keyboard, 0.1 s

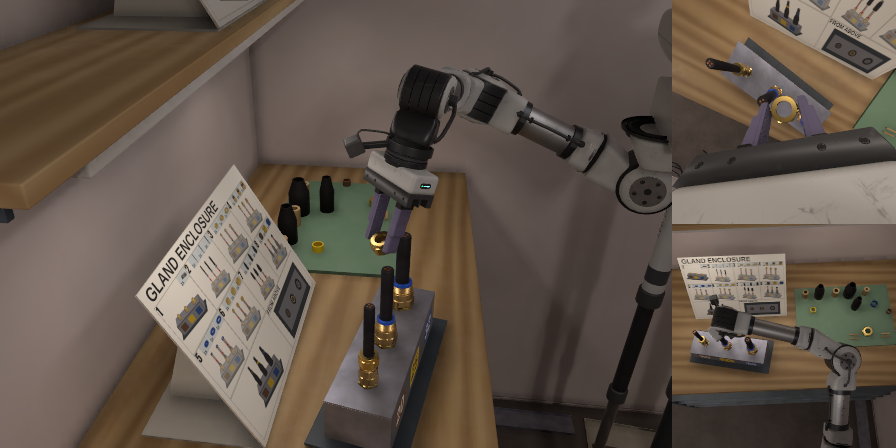R 64 453 759, -26 96 -15, -50 0 87, 38. Base. Camera 708, -1 49 87, 100 1 0

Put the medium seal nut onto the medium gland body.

> d2 s6 k1 e3 j2 x37
